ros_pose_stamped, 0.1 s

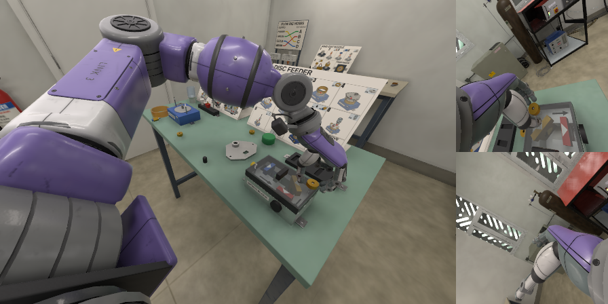R 454 -298 495, 96 28 5, 28 -95 -11, 96, tips 15 -12 123, 21 106 124, 4 106 125, -13 107 122. L 489 125 90, 0 1 -100, -42 91 1, 33, tips 15 -23 125, 24 -71 125, 6 -71 125, -10 -40 66. Base. Head 49 37. Camera 168 66 375, 52 60 -61, 76 -65 0
right_pose: {position: {x: 0.4538, y: -0.2978, z: 0.4955}, orientation: {x: -0.688, y: -0.058, z: -0.710, w: 0.140}}
right_gripper: {position: 0.0960}
right_thumb: {thumb_x: 0.0149, thumb_y: -0.0120, thumb_z: 0.1231}
right_index: {index_x: 0.0211, index_y: 0.1056, index_z: 0.1242}
right_middle: {middle_x: 0.0039, middle_y: 0.1063, middle_z: 0.1253}
right_ring: {ring_x: -0.0125, ring_y: 0.1067, ring_z: 0.1216}
left_pose: {position: {x: 0.4895, y: 0.1248, z: 0.0898}, orientation: {x: 0.217, y: -0.976, z: -0.005, w: 0.001}}
left_gripper: {position: 0.0334}
left_thumb: {thumb_x: 0.0149, thumb_y: -0.0225, thumb_z: 0.1247}
left_index: {index_x: 0.0240, index_y: -0.0707, index_z: 0.1253}
left_middle: {middle_x: 0.0063, middle_y: -0.0711, middle_z: 0.1253}
left_ring: {ring_x: -0.0098, ring_y: -0.0401, ring_z: 0.0656}
base: {forward: 0.0000, left: 0.0000, turn_left: 0.000}
head: {pan: 0.863, tilt: 0.654}

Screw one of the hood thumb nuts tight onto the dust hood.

right_pose: {position: {x: 0.4537, y: -0.2981, z: 0.4958}, orientation: {x: -0.688, y: -0.058, z: -0.710, w: 0.140}}
left_pose: {position: {x: 0.4882, y: 0.1245, z: 0.0901}, orientation: {x: 0.365, y: -0.931, z: -0.002, w: 0.000}}
left_gripper: {position: 0.0331}
left_thumb: {thumb_x: 0.0148, thumb_y: -0.0228, thumb_z: 0.1243}
left_index: {index_x: 0.0241, index_y: -0.0704, index_z: 0.1253}
left_middle: {middle_x: 0.0063, middle_y: -0.0705, middle_z: 0.1252}
left_ring: {ring_x: -0.0099, ring_y: -0.0406, ring_z: 0.0650}
base: {forward: -0.0001, left: 0.0002, turn_left: 0.000}
